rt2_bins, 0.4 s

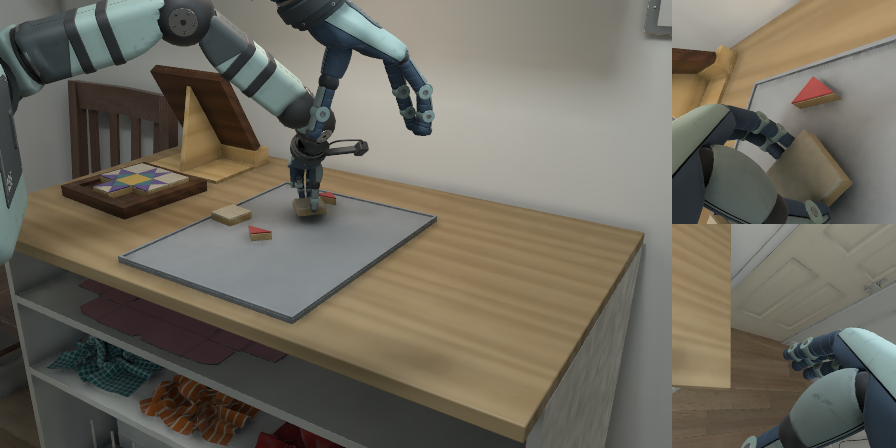R 480 -252 337, 0 0 -100, 100 0 0, 81, tips 13 -10 103, 18 89 104, 3 90 105, -11 90 102. L 580 337 41, 0 1 -100, -2 -100 -1, 50, tips 13 -8 105, 20 -71 106, 5 -71 105, -8 -34 52. Base. Camera 267 -853 499, 27 88 -38, 96 -29 0

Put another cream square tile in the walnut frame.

0 128 128 128 128 128 128 0 128 128 128 128 128 128 128 128 128 128 128 128 92 146 147 127 128 151 145 128 128 128 128 128 128 128 128 128 128 128 127 128 128 128
